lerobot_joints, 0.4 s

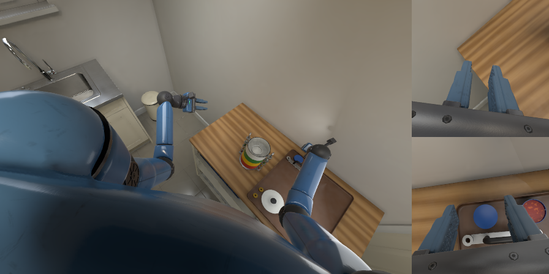R joints 12 18 77 -8 -60 -167, 655 -370 987, 54 -24 -81, -40 -91 0, 64. L joints 26 14 98 56 -87 80, 601 264 1140, 60 -63 -50, -78 -32 -53, 26. Torso joints 845. Base. Camera 89 27 1755, 46 21 -86, 41 -91 0
{"right_j1.pos": 12.5, "right_j2.pos": 18.0, "right_j3.pos": 76.9, "right_j4.pos": -7.7, "right_j5.pos": -59.6, "right_j6.pos": -166.8, "right_grip.pos": 68, "left_j1.pos": 25.9, "left_j2.pos": 14.1, "left_j3.pos": 97.9, "left_j4.pos": 55.7, "left_j5.pos": -86.8, "left_j6.pos": 80.0, "left_grip.pos": 27, "t1.pos": 845.0, "forward.pos": 0.0, "left.pos": 0.0, "turn_left.pos": 0.0}

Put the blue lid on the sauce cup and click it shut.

{"right_j1.pos": 12.5, "right_j2.pos": 18.4, "right_j3.pos": 72.4, "right_j4.pos": -8.0, "right_j5.pos": -55.4, "right_j6.pos": -166.2, "right_grip.pos": 68, "left_j1.pos": 25.9, "left_j2.pos": 14.1, "left_j3.pos": 98.1, "left_j4.pos": 55.7, "left_j5.pos": -86.8, "left_j6.pos": 80.1, "left_grip.pos": 27, "t1.pos": 845.0, "forward.pos": 0.7, "left.pos": -0.1, "turn_left.pos": 0.0}
